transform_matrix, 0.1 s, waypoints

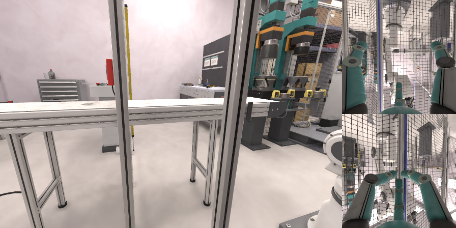R 518 -160 950, 88 0 -47, 23 87 44, 12, tips 0 -14 146, 12 7 147, -12 7 147. L 518 161 950, 80 -37 -47, 15 89 -44, 142, tips 0 82 147, 71 -41 147, -71 -41 147. Base. Camera 1949 774 1014, 61 -76 -24, -78 -63 1
right matrix: -0.405 0.231 0.885 0.518 0.496 0.868 0.000 -0.160 -0.768 0.439 -0.466 0.950; gripper: 0.012; thumb: 0.000 -0.014 0.146; index: 0.012 0.007 0.147; middle: -0.012 0.007 0.147
left matrix: -0.579 0.155 0.801 0.518 -0.278 0.886 -0.372 0.161 -0.767 -0.438 -0.469 0.950; gripper: 0.142; thumb: 0.000 0.082 0.147; index: 0.071 -0.041 0.147; middle: -0.071 -0.041 0.147
base: 0.000 0.000 0.000

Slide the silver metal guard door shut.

right matrix: -0.409 0.228 0.884 0.521 0.492 0.870 0.003 -0.158 -0.768 0.436 -0.468 0.949; index: 0.013 0.007 0.147; middle: -0.013 0.007 0.147
left matrix: -0.581 0.153 0.800 0.520 -0.282 0.883 -0.374 0.161 -0.764 -0.443 -0.470 0.949
base: 0.017 0.006 0.023
